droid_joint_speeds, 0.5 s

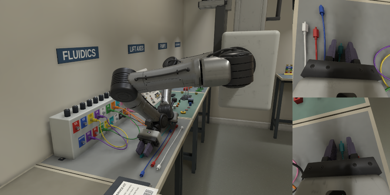R joints 82 22 -132 111 73 -107 11, 364 -247 25, -2 -82 -57, -100 2 0, 30. L joints 84 10 -133 107 73 -105 6, 386 177 24, 15 81 -57, 98 -18 0, 28. Torso joints 404. Base. Camera 52 976 494, 35 -90 -25, -93 -36 -2

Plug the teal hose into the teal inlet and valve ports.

[-0.01, 0.00, 0.00, 0.00, 0.00, 0.00, 0.00, 1.00, -0.01, 0.00, 0.00, 0.00, -0.01, 0.01, 0.00, 1.00, 0.000, 0.000, 0.000, 0.000]
